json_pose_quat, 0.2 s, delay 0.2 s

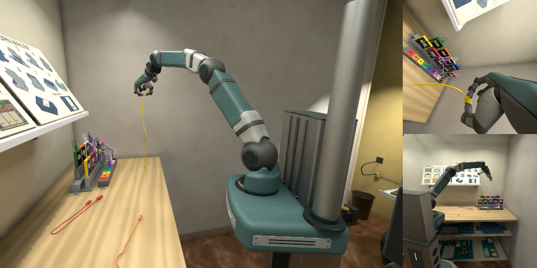R 572 -501 479, -6 -58 -81, 100 -9 0, 3, tips 16 34 107, 23 59 108, 7 45 62. Base. Camera 232 607 501, 2 -98 -20, -100 -3 3
{"arm": {"position": [0.572, -0.501, 0.479], "rotation": [0.204, 0.703, 0.642, -0.227], "gripper": 0.003, "thumb": [0.016, 0.034, 0.107], "index": [0.023, 0.059, 0.108], "middle": [0.007, 0.045, 0.062]}, "base": [0.000, 0.000, 0.000]}

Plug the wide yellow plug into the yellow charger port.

{"arm": {"position": [0.557, -0.558, 0.477], "rotation": [0.199, 0.724, 0.618, -0.233], "gripper": 0.000, "thumb": [0.019, 0.047, 0.100], "index": [0.021, 0.047, 0.100]}}
